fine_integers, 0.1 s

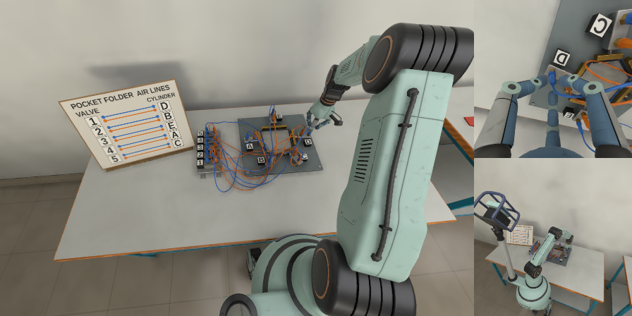R 542 -186 905, 0 1 -100, 16 99 1, 22, tips 0 -19 147, 17 9 147, -16 9 147. Base. Head -5 60. Camera 35 204 1551, 50 -4 -87, -9 -100 0
54245,-18634,90531,-2506,-31286,-102,2241,0,-1928,14670,1687,944,14655,-1649,946,14701,0,0,0,-867,10456

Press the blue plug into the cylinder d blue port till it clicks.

54263,-18613,90541,-2505,-31287,-97,1226,0,-1460,14652,1339,722,14711,-1100,615,14678,2,-13,-1,-871,10454
